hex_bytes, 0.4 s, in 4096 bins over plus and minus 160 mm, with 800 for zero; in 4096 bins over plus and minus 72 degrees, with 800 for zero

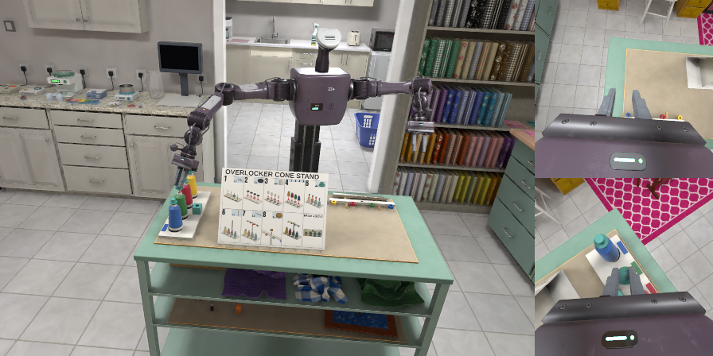R -350 815 1479, -28 87 -42, -83 0 56, 17. L 682 651 1564, -5 82 -57, -100 0 8, 30. Base. Camera 1808, 2 46 89, 100 -4 0

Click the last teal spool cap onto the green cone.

7BE80486C800800800E8A800800800800800800BA3800800800
